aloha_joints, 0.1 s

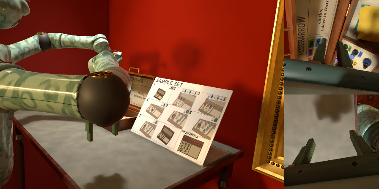R joints 105 65 -83 135 -123 118 -65, 383 -255 938, 0 0 -100, -100 -9 0, 79. L joints 129 33 -111 79 -117 77 -58, 708 223 1050, 58 4 -81, -81 -7 -59, 24. Torso joints 226. Base. Camera 86 -869 1200, 57 80 -19, 82 -57 5
[2.252, 0.575, -1.929, 1.386, -2.048, 1.337, -1.006, 0.22, 1.839, 1.139, -1.445, 2.353, -2.141, 2.065, -1.137, 0.72, 0.226, 0.000, 0.000, 0.000]

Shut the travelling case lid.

[2.282, 0.625, -1.918, 1.379, -2.124, 1.258, -0.986, 0.17, 1.840, 1.138, -1.445, 2.353, -2.141, 2.066, -1.137, 0.72, 0.226, 0.000, 0.000, 0.000]
